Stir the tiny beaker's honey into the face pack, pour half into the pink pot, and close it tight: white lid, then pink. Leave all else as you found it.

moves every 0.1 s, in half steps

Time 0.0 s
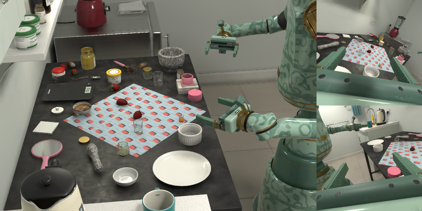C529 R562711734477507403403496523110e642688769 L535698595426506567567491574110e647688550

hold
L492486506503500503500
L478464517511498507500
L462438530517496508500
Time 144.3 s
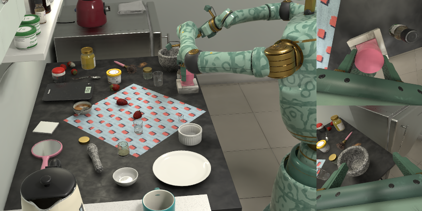C529 R533714797424552540547499588110e645684790 L526739735500600500559500581059e531687663

L502502500500566498500
hold
hold
hold
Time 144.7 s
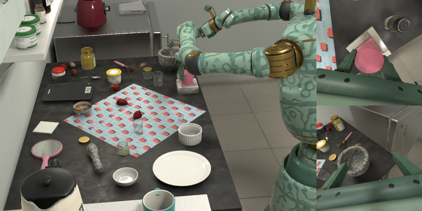C529 R533714797424552540547499588110e645684790 L526739735500600500573500568059e531689663

L503506503
L504510501
L504514501
L502516500
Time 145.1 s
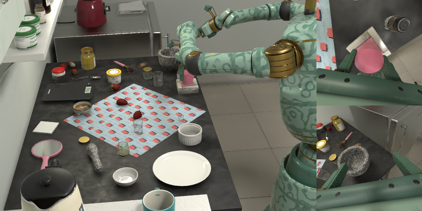C529 R533714796424552540547499588110e645684790 L526739735500600500573500568059e531689663

L502516500500508500500
L504518501500518498500
L504518501498526498500
L504518501500528500500
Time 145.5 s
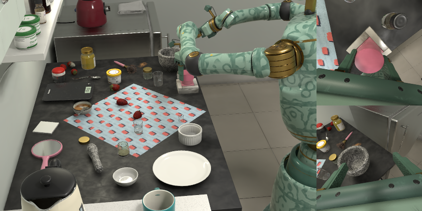C529 R534714796424552540547499588110e645684790 L526739735500600500581500558059e531690663

L504518501500530498500
L504518501498530498500
L504518501498532500500
L504518501500532498500
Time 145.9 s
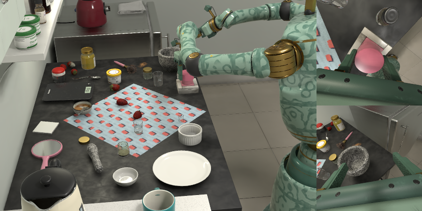C529 R533714796424552540547499588110e645684790 L526739735500600500591500542059e531691663

L504518501500528498500
L504518501498522500500
L504516501498518498500
L500500502500498500500
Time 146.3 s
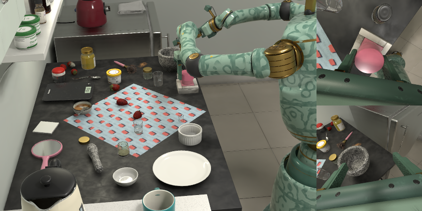C529 R533714796424552540547499588110e645684790 L526739735500600500595500532059e532691663

hold
hold
L500502500
hold
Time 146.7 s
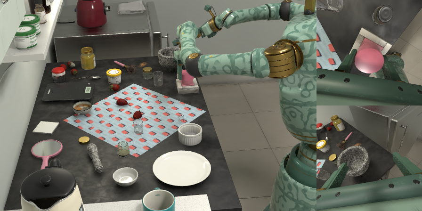C529 R533714797424552540547499588110e645684790 L526739735500600500594500535059e532691663

L500502500500498500527
hold
L500502500500500500500
L500498500
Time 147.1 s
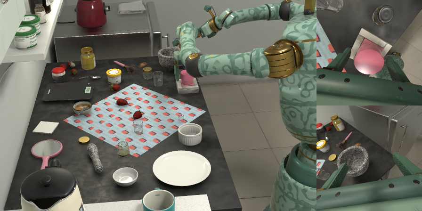C529 R533714797425552540547499588110e645684790 L526740735500600500594500535086e532691663

L500492498
L500470498
L500446498
L503428495
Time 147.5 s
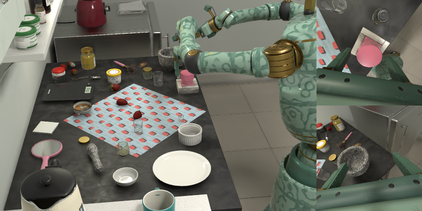C529 R533714797424552540547499588110e645684790 L526732735500600500594500535086e531688663

L508426492
L512430484
L516442477
L516452473
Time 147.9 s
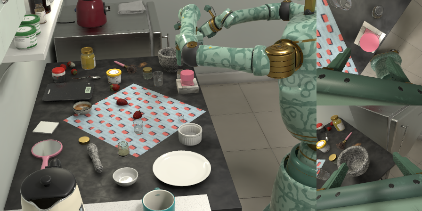C529 R533714797424552540547499588110e645684790 L529718731499600501594501535086e528679660

L516464477
L511480486
L505494495
hold
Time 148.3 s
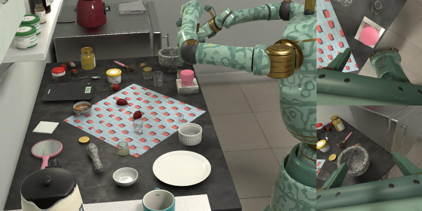C529 R533714797425552540547499588110e645684790 L530715729499600500594500535086e527675658

hold
hold
hold
hold
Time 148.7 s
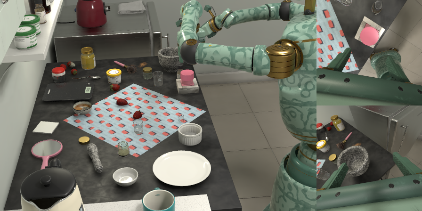C529 R533714797425552540547499588110e645684790 L530715729500600500594500535086e527675658

hold
hold
hold
hold
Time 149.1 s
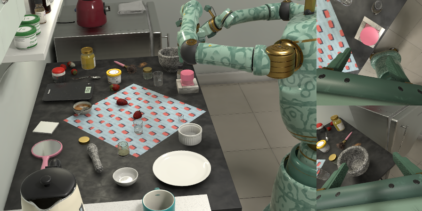C529 R533714797425552540547499588110e645684790 L530715729500600500594500535086e527675658

hold
hold
hold
hold
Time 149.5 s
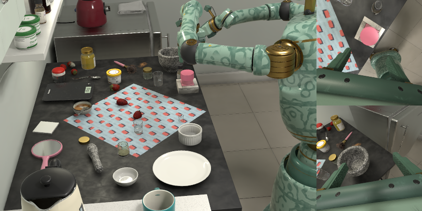C529 R533714797425552540547499588110e645684790 L530715729500600500594500535086e527675658

done
